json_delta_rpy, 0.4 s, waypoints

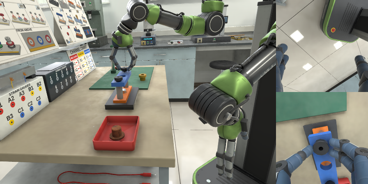R 498 -366 929, 0 1 -100, -70 71 0, 29, tips 0 -25 145, 12 22 146, -12 20 146. L 418 115 740, -30 7 -95, -94 -19 28, 126, tips 0 75 145, 12 -74 147, -12 -74 147. Base. Camera 884 341 1114, -50 -79 -36, -83 55 -5

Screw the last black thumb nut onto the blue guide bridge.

{"right": {"position": {"x": -4.8, "y": 33.9, "z": 1.0}, "rotation": {"roll": -0.4, "pitch": -0.2, "yaw": 0.0}, "grip": 0.70, "thumb": {"thumb_x": 0.0, "thumb_y": -36.4, "thumb_z": -1.6}, "index": {"index_x": 0.0, "index_y": 29.1, "index_z": 0.1}, "middle": {"middle_x": 0.0, "middle_y": 31.5, "middle_z": 0.2}}, "left": {"position": {"x": -0.2, "y": 0.0, "z": 0.2}}, "base": {"forward": -0.2, "left": 0.0, "turn_left": 0.0}}
